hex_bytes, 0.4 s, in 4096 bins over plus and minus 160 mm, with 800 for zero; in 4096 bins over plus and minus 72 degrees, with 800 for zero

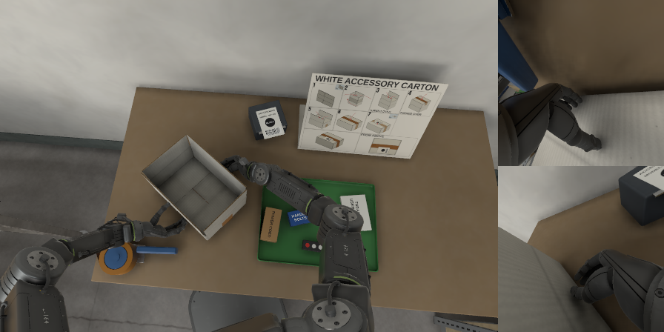R -103 1010 333, -89 41 -20, 4 49 87, 11, tips 13 28 104, 18 51 105, 3 51 105, -11 52 102, -23 54 92. L -252 1007 176, 71 2 70, -47 -73 50, 68, tips 14 1 105, 17 -80 105, 3 -80 105, -11 -81 102, -23 -81 89. Base. Camera 1066, 0 95 32, 100 0 0

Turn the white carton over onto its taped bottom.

8068028017FC804804A447F07F88048008008008008008008008008008008008008057FF7FA8008008005597E48067FE800800800800800800800800800800800800800800800
